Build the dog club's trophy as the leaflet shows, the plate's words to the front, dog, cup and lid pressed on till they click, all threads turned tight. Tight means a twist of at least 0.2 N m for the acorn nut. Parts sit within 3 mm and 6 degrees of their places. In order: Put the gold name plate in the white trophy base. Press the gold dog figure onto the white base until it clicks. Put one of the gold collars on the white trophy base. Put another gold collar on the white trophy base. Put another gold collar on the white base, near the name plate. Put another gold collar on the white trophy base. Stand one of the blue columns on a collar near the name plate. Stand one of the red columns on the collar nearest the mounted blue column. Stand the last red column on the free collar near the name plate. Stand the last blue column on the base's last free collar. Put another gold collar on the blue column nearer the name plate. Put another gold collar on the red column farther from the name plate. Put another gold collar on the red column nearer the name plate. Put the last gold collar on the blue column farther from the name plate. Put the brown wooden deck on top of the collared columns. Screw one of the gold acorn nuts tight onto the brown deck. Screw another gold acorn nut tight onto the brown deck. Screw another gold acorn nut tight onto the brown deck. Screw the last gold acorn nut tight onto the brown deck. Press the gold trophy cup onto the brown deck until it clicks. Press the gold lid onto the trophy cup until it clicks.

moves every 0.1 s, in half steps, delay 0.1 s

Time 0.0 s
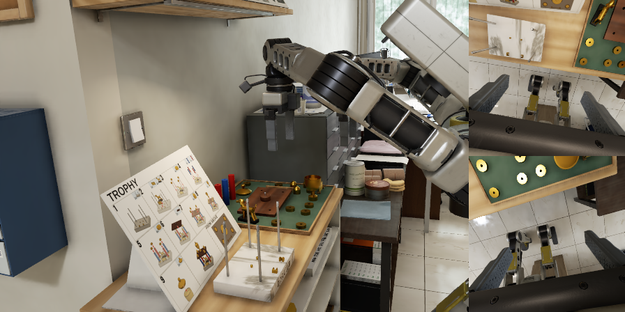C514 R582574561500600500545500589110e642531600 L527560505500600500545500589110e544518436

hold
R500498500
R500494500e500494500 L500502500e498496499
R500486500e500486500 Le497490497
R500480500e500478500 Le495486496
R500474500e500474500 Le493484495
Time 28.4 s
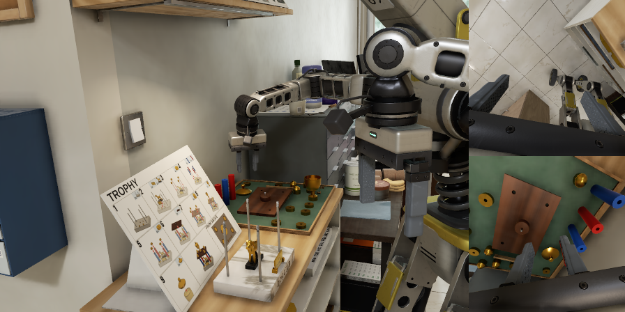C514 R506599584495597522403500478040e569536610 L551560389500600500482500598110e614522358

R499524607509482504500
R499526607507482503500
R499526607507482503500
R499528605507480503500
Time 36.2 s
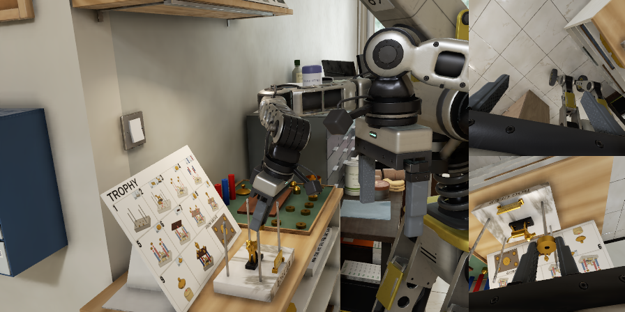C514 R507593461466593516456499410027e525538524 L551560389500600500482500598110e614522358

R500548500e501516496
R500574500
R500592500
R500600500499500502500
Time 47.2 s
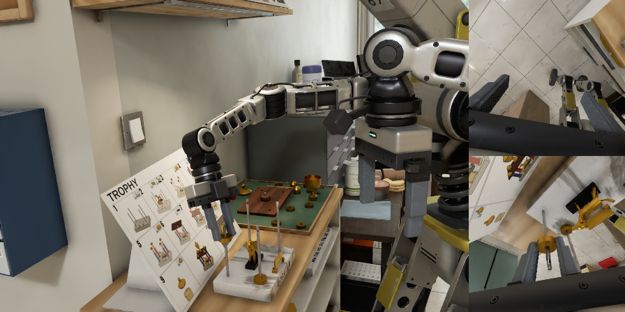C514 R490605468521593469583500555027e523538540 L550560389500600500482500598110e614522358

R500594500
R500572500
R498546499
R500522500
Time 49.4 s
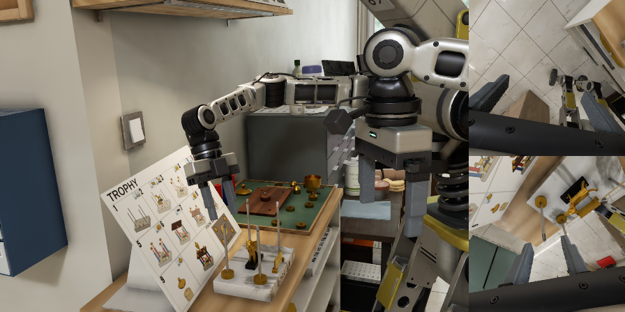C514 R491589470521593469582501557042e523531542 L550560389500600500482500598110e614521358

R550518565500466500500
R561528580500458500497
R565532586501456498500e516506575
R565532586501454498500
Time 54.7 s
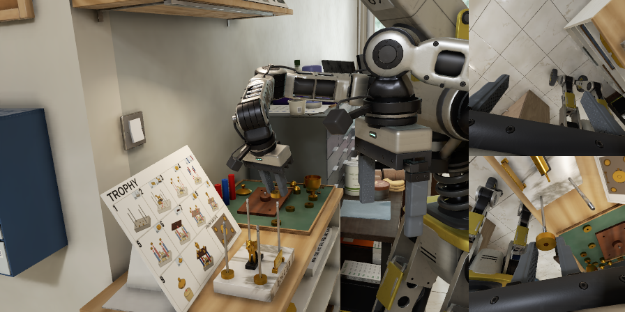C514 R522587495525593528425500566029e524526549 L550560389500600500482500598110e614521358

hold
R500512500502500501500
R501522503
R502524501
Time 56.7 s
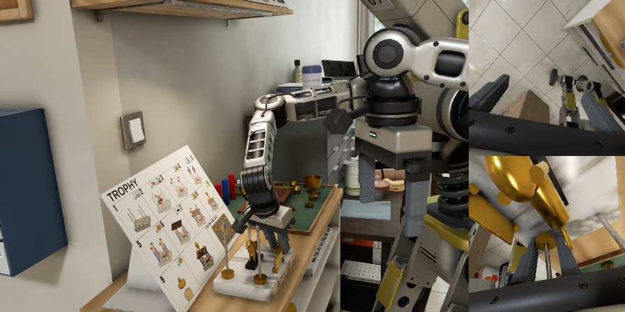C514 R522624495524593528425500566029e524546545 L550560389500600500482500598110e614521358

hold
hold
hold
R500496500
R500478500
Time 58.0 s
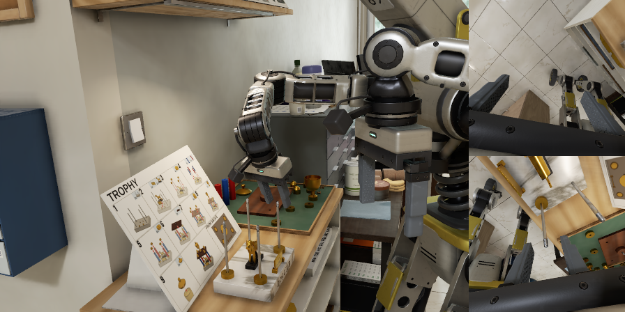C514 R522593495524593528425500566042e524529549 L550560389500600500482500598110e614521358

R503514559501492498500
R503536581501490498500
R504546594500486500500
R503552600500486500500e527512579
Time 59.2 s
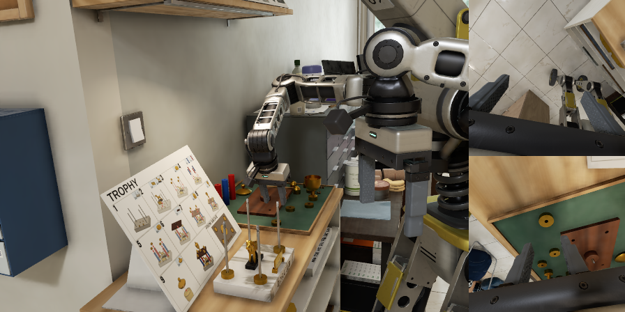C514 R524614546517593533411500545042e541536590 L551560389500600500482500598110e614521358

hold
R500500500
hold
R500502500
R500514500
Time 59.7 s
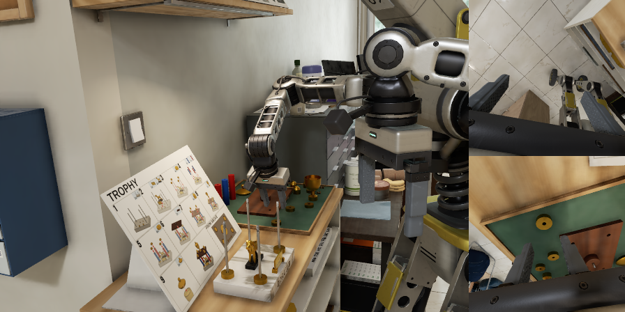C514 R524617547517593533411500545042e542537590 L550560389500600500482500598110e614521358

R500530500499498502500
R500546500e489512485
R500554500e489516485
R498544499500500500500
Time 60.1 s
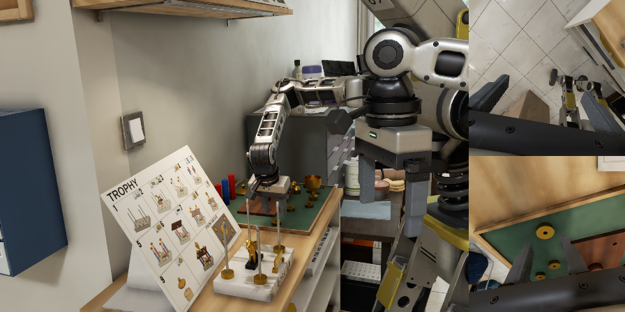C514 R524624548516593534410499544042e540539588 L550560389500600500482500598110e614521358

R500532500
R500516500
R500504500
hold
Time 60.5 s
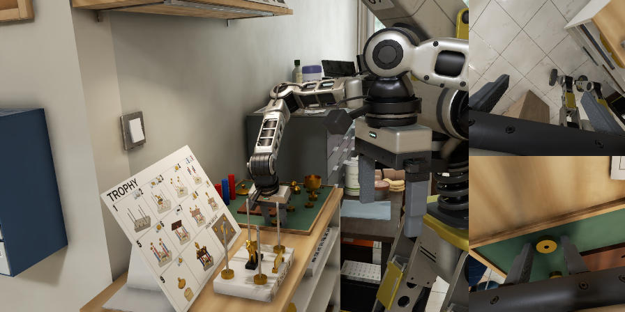C514 R524630547516593534410500544042e539542587 L550560389500600500482500598110e614521358

R500500500500500500481
hold
hold
hold
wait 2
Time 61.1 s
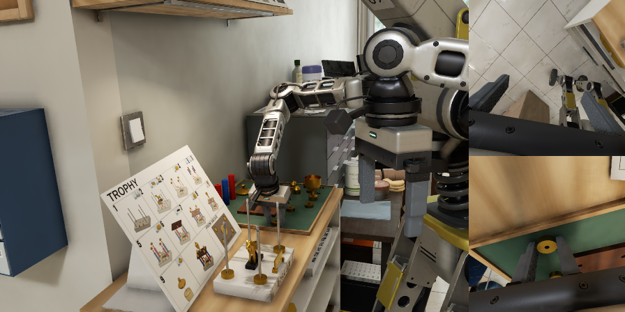C514 R524630547516593534410500544029e539543587 L550560389500600500482500598110e614521358

R500496500
R500480500500500500492
R499456497
R495430490
R491410479
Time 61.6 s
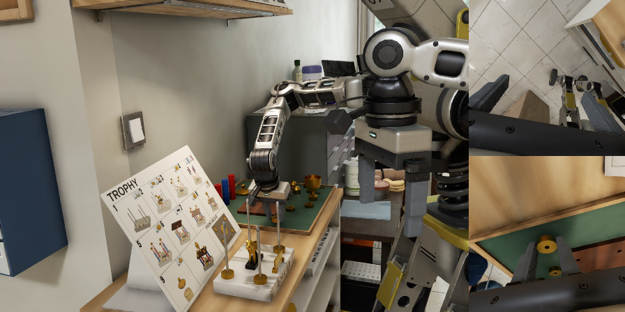C514 R524625547516593533410499544029e540541588 L550560389500600500482500598110e614521358

R481408460
R475418443e469462458
R468432427
R462444416
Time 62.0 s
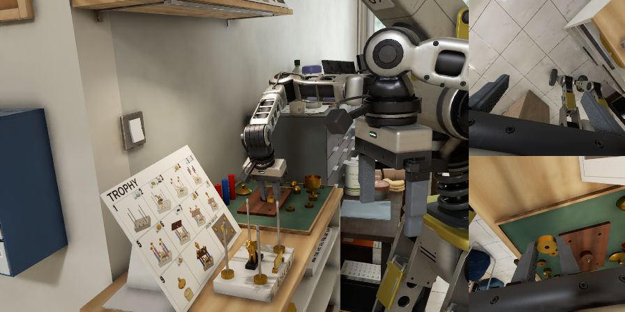C514 R521606539516593533410500544029e537533584 L550560389500600500482500598110e614521358

R461452414
R460454411
R460454411
R461456414
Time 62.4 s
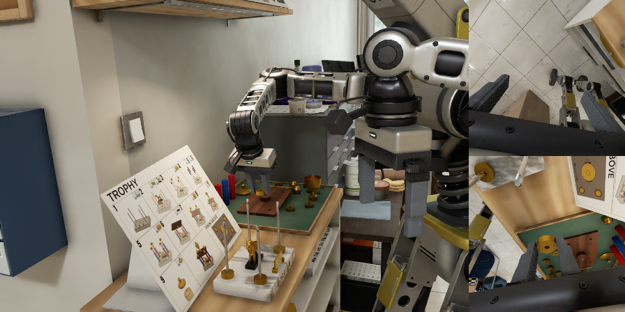C514 R512595521517593534410500545029e528529568 L550560389500600500482500598110e614521358

R465462424e484482421
R473472438e491482434
R482492463e495498459
R491510484e497506481
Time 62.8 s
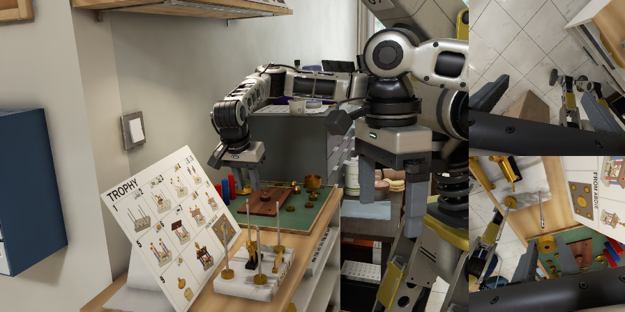C514 R505587504517593534410500544029e524525551 L550560389500600500482500598110e614521358

R498514495
hold
hold
hold
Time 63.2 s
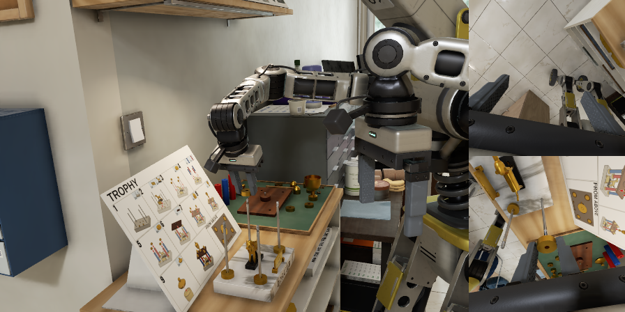C514 R504588501516593533410500544029e524526548 L550560389500600500482500598110e614521358

R499510502
R499518502
R499522502
R500518500
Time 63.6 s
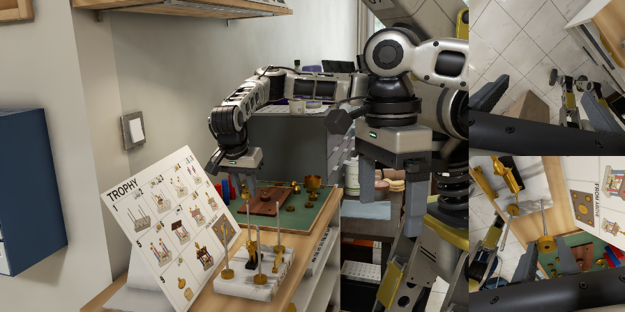C514 R504590502516593533410500544029e524527548 L550560389500600500482500598110e614521358

R500512500
hold
hold
hold
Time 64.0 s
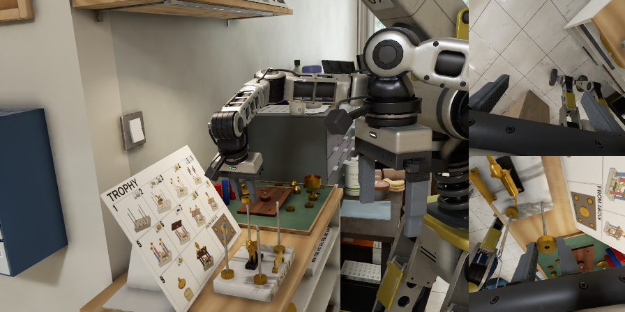C514 R503593502516593533410500544029e524529548 L550560389500600500482500598110e614521358

R500520500
R500546500
R500576500
R500594500
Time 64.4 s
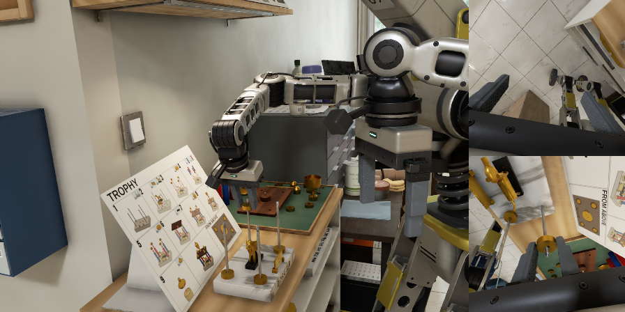C514 R503600502516593534410500545029e523531547 L550560389500600500482500598110e614521358

R500600500e500548485
R500594500e500544478
R500572500
R500546500
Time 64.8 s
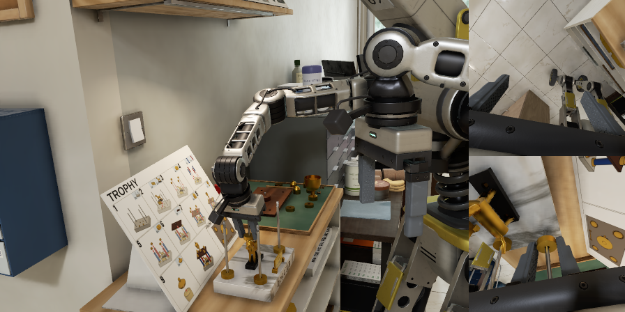C514 R504620502517593534410500544029e523542544 L550560389500600500482500598110e614521358

R500522500
hold
hold
R500500500500500500513
hold
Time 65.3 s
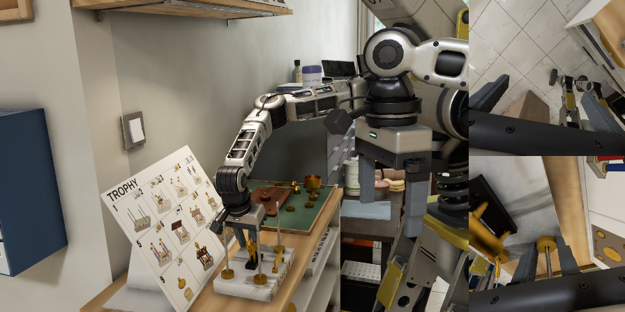C514 R504625502516593534410500544029e524545543 L550560389500600500482500598110e614521358

hold
hold
R500496500
R500478500
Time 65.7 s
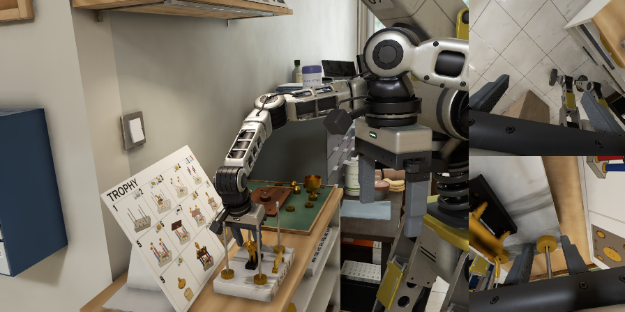C514 R504625502516593534410500544042e524545543 L550560389500600500482500598110e614521358

R498454499
R500426500
R500406500
R500394500e500440515 Le500502500
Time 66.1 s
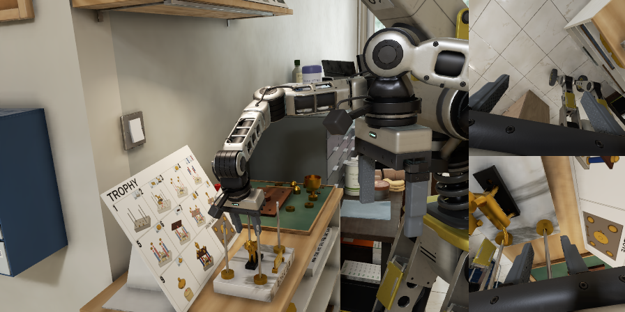C514 R503612502516593533410500544042e523541545 L550560389500600500482500598110e614521358

R500394500e503438510
R500410504
R497430512498500499500
R494460532496500500500
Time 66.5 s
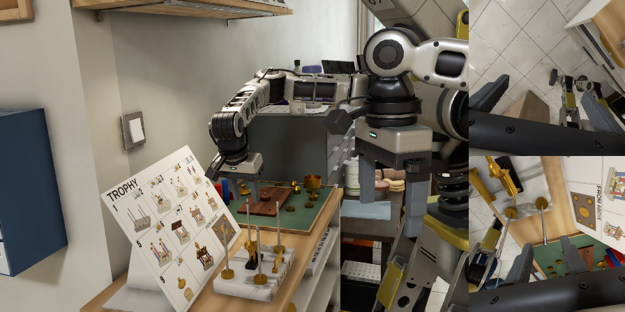C514 R503591502516593533410500544042e524529548 L550560389500600500482500598110e614521358

R489488556492500503500
R482506579490500505500
R478512594487500506497
R477516603487500506497e535506596
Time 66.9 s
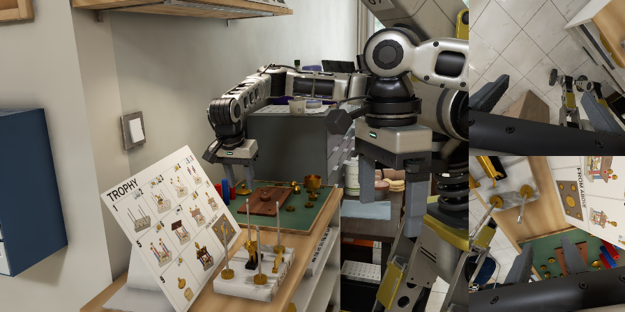C514 R500589516513595527410500544042e527526561 L550560389500600500482500598110e614521358

R477516603486500507500e543504592
R476514600486502507500e548506586
R473514601487502506500
R466514598487500506500
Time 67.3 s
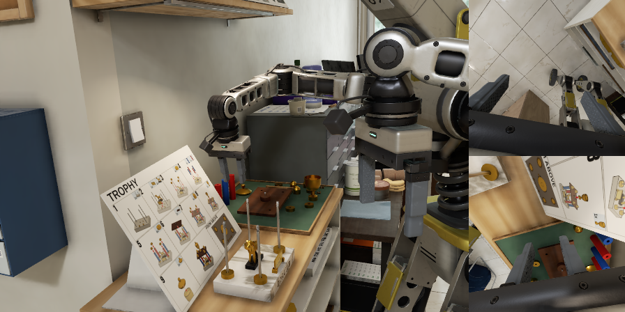C514 R495592538508598516411500545039e536528582 L550560389500600500482500598110e614521358

R458514595486500507500
R449512592486500507500
R441512584488500508500
R438512570489500506500
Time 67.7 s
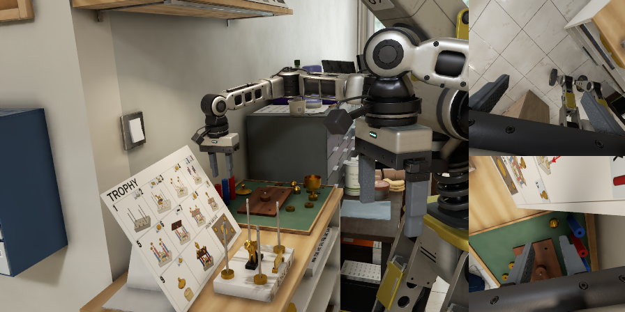C514 R485595559503600506411501545039e544532593 L551560389500600500482500598110e614521358

R442512555491500505500e491506490
R462518530494500504500e491504490
R482520512e494504493
R494516504
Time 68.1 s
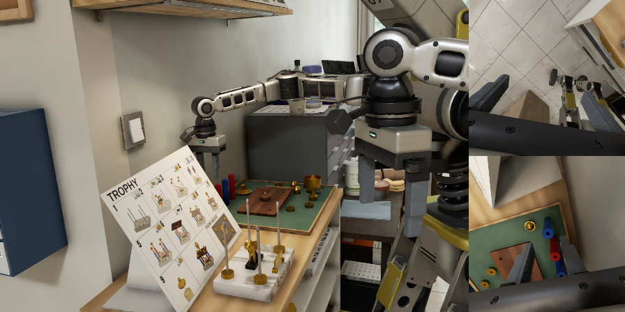C514 R475598569500600500411500545039e543533592 L550560389500600500482500598110e614521358

hold
hold
hold
R501516498
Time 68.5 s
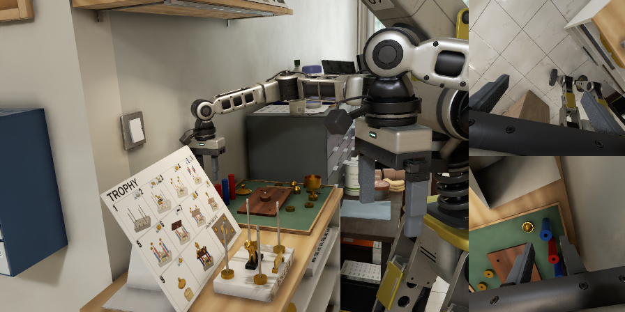C514 R475600570500600500411500545039e543534591 L550560389500600500482500598110e614521358

R503534497
R503550497
R501558498
R500552500
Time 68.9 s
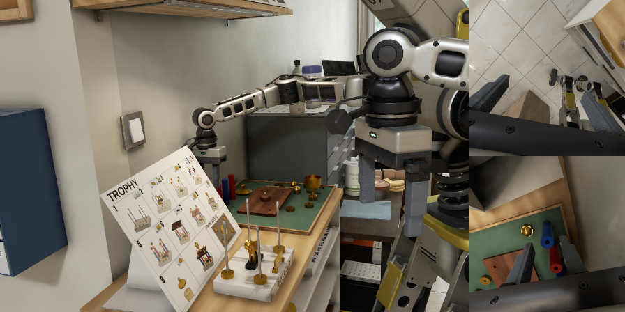C514 R475608569500600500411500545039e542537591 L550560389500600500482500598110e614521358

R500536500
R500518500
hold
hold
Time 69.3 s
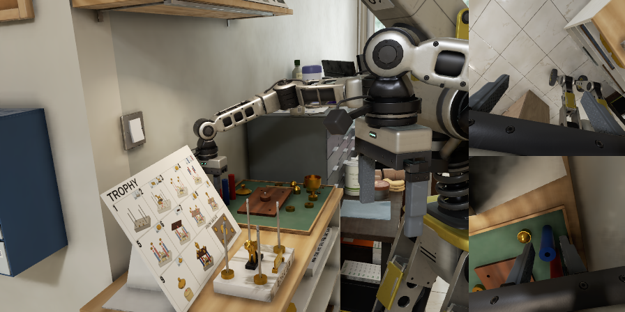C514 R475615569500600500411500545039e542540590 L550560389500600500482500598110e614521358

R500498500499500502476
hold
hold
hold
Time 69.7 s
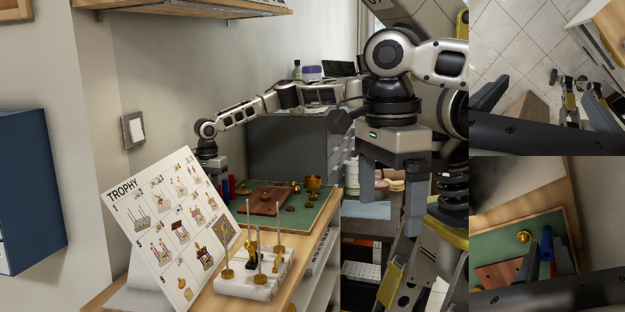C514 R475615569499600500411500545021e542540590 L550560389500600500482500598110e614521358

R500496500
R500480500500500500492
R500456500
R501426498
R501404496e506460507
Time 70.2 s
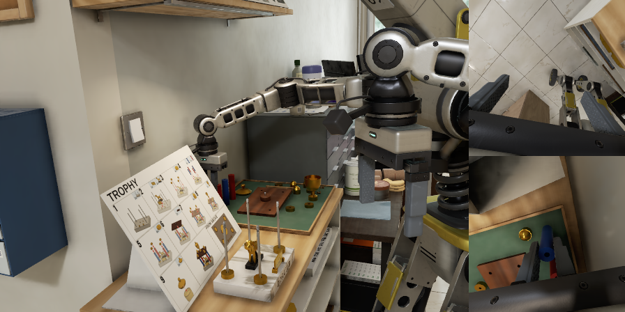C514 R475610569499600500411499545021e543538591 L550560389500600500482500598110e614521358

R504396489e505456504
R508398475501500498500
R512404458
R516412442
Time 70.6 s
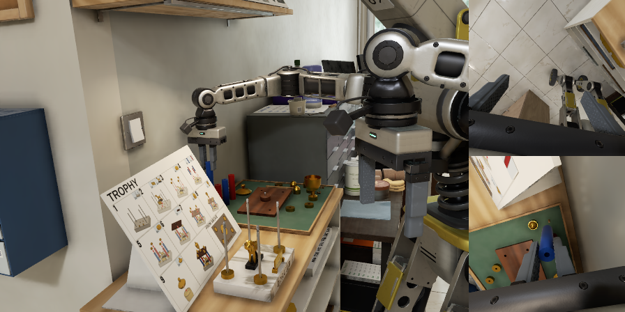C514 R476588567499600500411499545021e544530592 L551560389500600500482500598110e614521358

R522430427
R526446413e488474480
R529462404e484474474
R531472400e478480468
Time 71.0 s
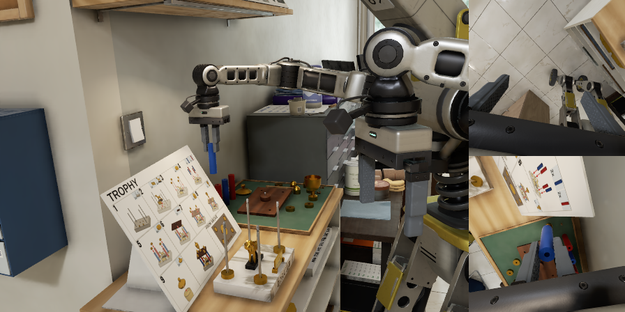C514 R481572551499600500411499545021e542524589 L550560389500600500482500598110e614521358

R531482398e476484463
R530486398e474484457
R530490398e473486453
R532492397e472486446
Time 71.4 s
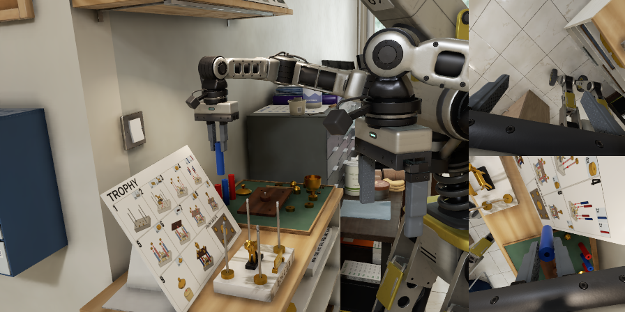C514 R487567529500600500411500545021e537520581 L550560389500600500482500598110e614521358

R532494397e473488442
R530496396e474488436
R530502398e475494432
R530504396e477496427
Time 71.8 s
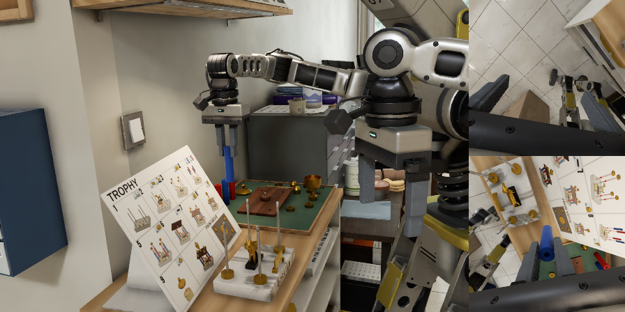C514 R494566506500600500411500545021e531517568 L550560389500600500482500598110e614521358

R532506397e481494422
R531508398e485494417
R530510398e489500414
R530510398e494502412
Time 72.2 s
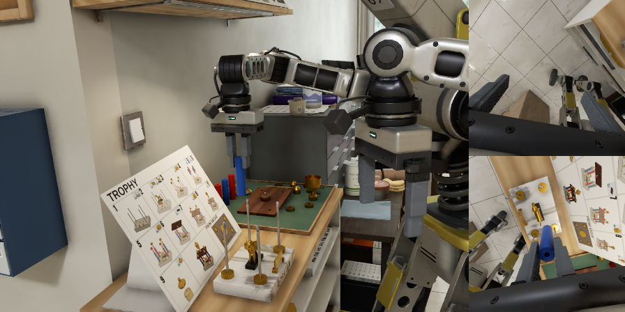C514 R501567483500600500411500545021e527516551 L550560389500600500482500598110e614521358

R528510408e500502418
R524510423e504504431
R515516452
R507522477
